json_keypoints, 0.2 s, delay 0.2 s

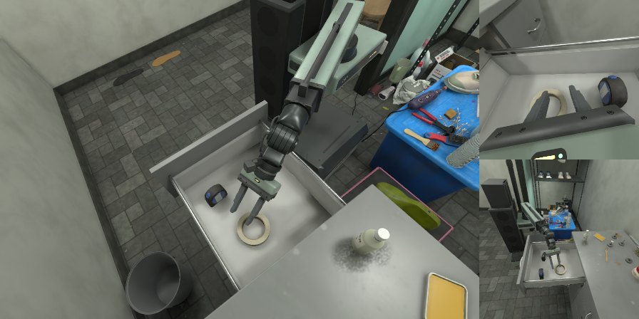R 247 -721 676, 8 -73 -68, -99 -10 0, 48. Camera 439 -821 1351, -42 29 -86, 69 72 -10
{"arm": {"points": [238.3, -633.5, 756.8, 281.2, -717.9, 675.6, 213.8, -724.9, 675.6]}}

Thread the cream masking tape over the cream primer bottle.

{"arm": {"points": [238.1, -632.0, 735.9, 281.1, -717.6, 656.1, 213.7, -724.6, 656.1]}}
